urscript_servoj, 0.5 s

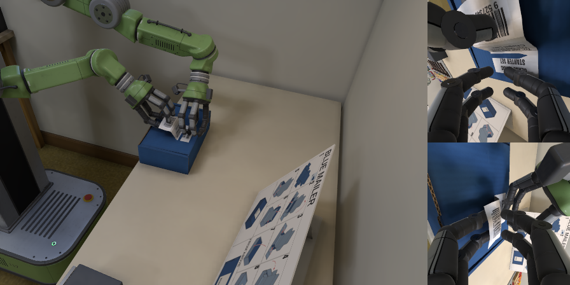R joints -43 -10 44 61 -21 -67 70, 574 84 119, 80 3 -60, 60 2 80, 13, tips 18 -18 146, 18 11 146, -18 11 146, -18 -17 146. L joints 4 34 28 19 70 -95 -85, 662 73 101, 11 -64 -76, 26 76 -60, 14, tips 19 15 146, 18 -16 146, -18 -16 147, -18 16 147. Torso joints 735. Base. Camera 931 -711 802, -18 72 -67, 95 30 6
servoj([-0.7534, -0.1772, 0.7729, 1.0702, -0.3601, -1.1715, 1.2181]) # right
rq_move(229) # right
set_thumb([0.018, -0.018, 0.146]) # right
set_index([0.018, 0.011, 0.146]) # right
set_middle([-0.018, 0.011, 0.146]) # right
set_ring([-0.018, -0.017, 0.146]) # right
servoj([0.0647, 0.5960, 0.4911, 0.3271, 1.2206, -1.6621, -1.4826]) # left
rq_move(226) # left
set_thumb([0.019, 0.015, 0.146]) # left
set_index([0.018, -0.016, 0.146]) # left
set_middle([-0.018, -0.016, 0.147]) # left
set_ring([-0.018, 0.016, 0.147]) # left
set_torso([0.735])
set_base([0.000, 0.000, 0.0000])

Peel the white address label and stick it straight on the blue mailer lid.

servoj([-0.7463, -0.1636, 0.7756, 1.0619, -0.3506, -1.1744, 1.2050]) # right
rq_move(216) # right
set_thumb([0.018, -0.022, 0.146]) # right
set_index([0.018, 0.015, 0.146]) # right
set_middle([-0.018, 0.015, 0.146]) # right
set_ring([-0.018, -0.020, 0.146]) # right
servoj([0.0654, 0.6003, 0.4743, 0.3262, 1.2150, -1.6511, -1.4977]) # left
rq_move(189) # left
set_thumb([0.018, 0.033, 0.150]) # left
set_ring([-0.018, 0.015, 0.147]) # left
set_base([0.000, 0.000, -0.0001])
